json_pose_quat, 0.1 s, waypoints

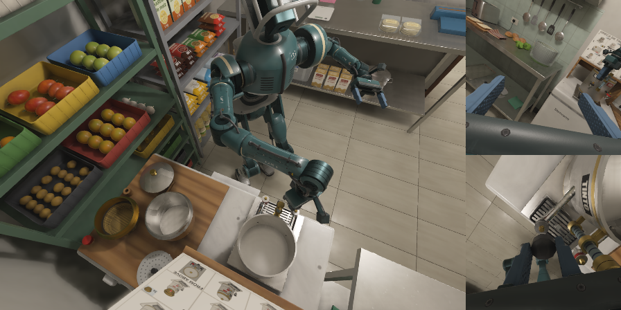R 599 -250 199, -2 0 -100, 0 -100 0, 34. L 403 286 207, 86 -51 -7, -48 -84 25, 110. Base. Camera 716 -508 863, -49 21 -84, 48 88 -6
{"right": {"position": [0.599, -0.250, 0.199], "rotation": [0.001, 1.000, 0.002, -0.011], "gripper": 0.034}, "left": {"position": [0.403, 0.286, 0.207], "rotation": [0.262, 0.724, -0.101, 0.630], "gripper": 0.110}, "base": [0.000, 0.000, 0.000]}

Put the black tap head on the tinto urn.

{"right": {"position": [0.604, -0.250, 0.196], "gripper": 0.022}}
